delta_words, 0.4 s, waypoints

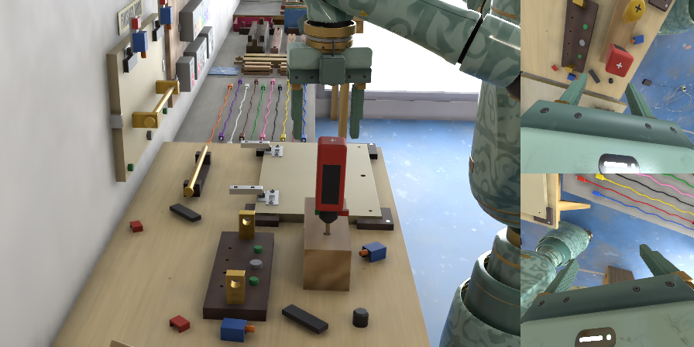R 218 312 1826, 0 100 -1, -44 1 90, 110. L 94 339 988, 0 100 1, 100 0 6, 70. Base. Camera 593, 0 38 92, 100 0 0

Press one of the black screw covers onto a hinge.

R right 0 L left 24 down 3 near 80 ccw 38 open 14 B500500500
